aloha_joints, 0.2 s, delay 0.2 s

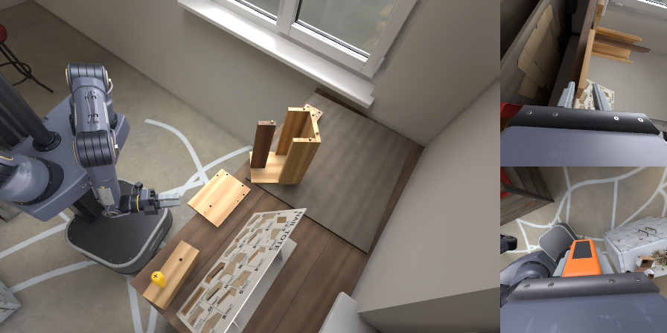R joints 10 -31 -34 101 -32 91 -17, 101 -501 353, 0 0 -100, -50 -86 0, 42. L joints -45 98 -5 94 -103 97 -87, 461 33 11, 85 52 -4, -4 13 99, 34. Torso joints 589. Base. Camera 809 -298 970, -14 52 -84, 92 39 9
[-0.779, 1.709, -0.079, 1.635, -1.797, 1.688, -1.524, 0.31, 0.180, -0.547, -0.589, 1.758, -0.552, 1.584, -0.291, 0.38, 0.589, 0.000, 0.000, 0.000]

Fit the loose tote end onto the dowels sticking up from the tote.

[-0.759, 1.720, -0.159, 1.617, -1.834, 1.649, -1.639, 0.31, 0.181, -0.547, -0.582, 1.748, -0.550, 1.595, -0.292, 0.29, 0.587, 0.000, 0.000, 0.000]
